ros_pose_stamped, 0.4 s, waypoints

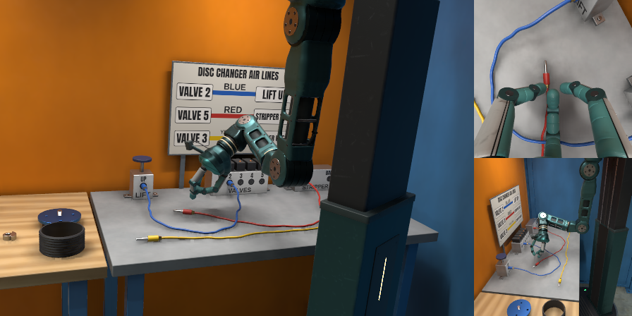R 406 -3 912, 34 19 -92, 10 -98 -17, 20, tips 0 -22 152, 19 11 152, 10 -6 134. Base. Camera -529 927 1356, 63 -74 -24, -74 -66 8
pose: {position: {x: 0.4059, y: -0.0030, z: 0.9122}, orientation: {x: -0.979, y: -0.032, z: -0.177, w: 0.092}}
gripper: {position: 0.0202}
thumb: {thumb_x: 0.0000, thumb_y: -0.0217, thumb_z: 0.1521}
index: {index_x: 0.0193, index_y: 0.0111, index_z: 0.1525}
middle: {middle_x: 0.0097, middle_y: -0.0056, middle_z: 0.1341}
base: {forward: 0.0000, left: 0.0000, turn_left: 0.000}

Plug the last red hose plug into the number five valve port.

pose: {position: {x: 0.4105, y: 0.0173, z: 0.8721}, orientation: {x: -0.978, y: -0.054, z: -0.173, w: 0.100}}
gripper: {position: 0.0199}
thumb: {thumb_x: 0.0000, thumb_y: -0.0222, thumb_z: 0.1520}
index: {index_x: 0.0196, index_y: 0.0110, index_z: 0.1529}
middle: {middle_x: 0.0094, middle_y: -0.0059, middle_z: 0.1341}
